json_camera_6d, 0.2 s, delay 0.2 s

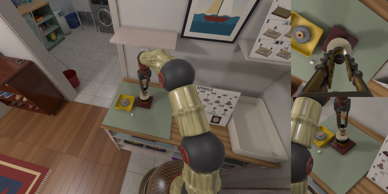R -8 -74 968, 0 60 80, 93 -29 22, 26. Camera 1769, 0 -60 -80
{"arm": {"position": [-0.008, -0.074, 0.968], "rotation": [-0.362, -0.742, 0.564, 0.932, -0.290, 0.216], "gripper": 0.026}}

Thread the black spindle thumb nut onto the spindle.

{"arm": {"position": [-0.007, -0.071, 0.970], "rotation": [-0.362, -0.744, 0.562, 0.932, -0.290, 0.216], "gripper": 0.016}}
